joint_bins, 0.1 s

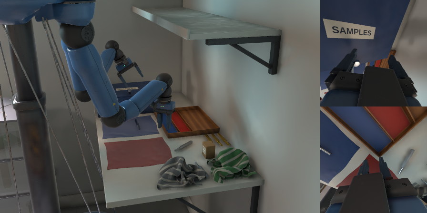R joints -31 15 95 0 -110 -18, 456 14 65, 0 0 -100, 76 -65 0, 33. L joints 46 2 129 24 -110 53, 409 433 185, 50 -4 -87, 87 -6 50, 94. Torso joints 692. Base. Camera 9 -1374 709, 28 90 -35, 95 -30 -1

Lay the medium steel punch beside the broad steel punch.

137 128 127 127 129 130 88 128 128 128 128 128 128 255 128 128 128 128
